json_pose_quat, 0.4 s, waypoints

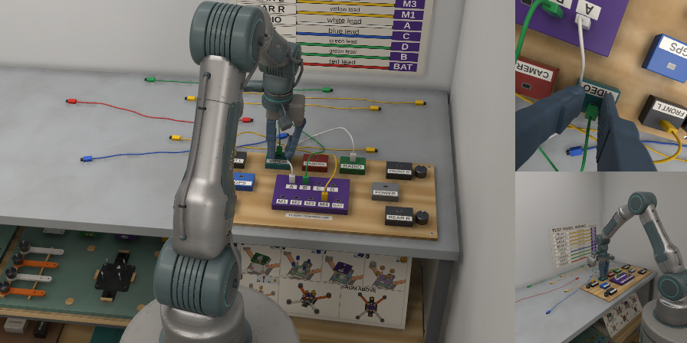R 473 -253 827, 0 5 -100, 32 95 5, 21. Base. Camera -881 94 1964, 74 -17 -65, -24 -97 -3
{"arm": {"position": [0.473, -0.253, 0.827], "rotation": [0.005, -0.162, -0.986, -0.026], "gripper": 0.021}, "base": [0.000, 0.000, 0.000]}

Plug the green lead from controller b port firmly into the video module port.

{"arm": {"position": [0.475, -0.255, 0.828], "rotation": [0.059, -0.176, -0.982, -0.034]}}
